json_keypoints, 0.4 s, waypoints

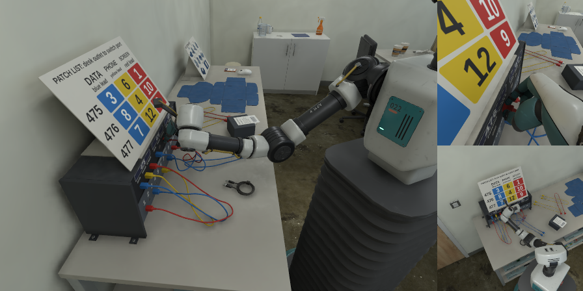R 604 -428 184, 50 -26 -83, -43 -90 2, 1, tips 13 36 123, 17 59 125, 7 45 63, -10 43 56, -22 42 51. Base. Camera 686 339 683, -29 -76 -58, -93 35 0
{"arm": {"points": [544.4, -396.4, 283.2, 608.7, -418.4, 183.7, 599.7, -437.1, 184.2], "thumb": [13.2, 36.1, 123.1], "index": [16.9, 58.8, 125.5], "middle": [6.8, 45.0, 62.9], "ring": [-10.4, 43.4, 55.5], "little": [-22.0, 41.6, 50.9]}, "base": [0.0, 0.0, 0.000]}

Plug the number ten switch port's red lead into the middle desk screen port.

{"arm": {"points": [538.2, -393.3, 289.6, 604.6, -410.3, 189.8, 590.7, -438.9, 190.6], "thumb": [13.1, 27.4, 123.6], "index": [14.7, 67.0, 125.6], "middle": [6.8, 44.0, 65.5], "ring": [-10.4, 41.9, 58.0], "little": [-22.0, 41.1, 53.4]}}
